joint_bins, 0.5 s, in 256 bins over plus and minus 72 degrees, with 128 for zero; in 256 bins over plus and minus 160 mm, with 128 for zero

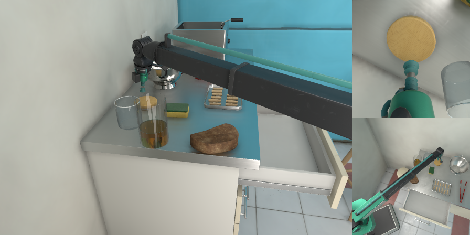R joints -15 94 319 286 0 -83 -75, 1130 288 987, 18 5 -98, -98 0 -18, 40. Torso joints 604. Camera 178 695 1440, 75 -44 -50, -53 -85 -4

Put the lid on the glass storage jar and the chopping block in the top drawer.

129 125 130 138 128 127 128 255 128
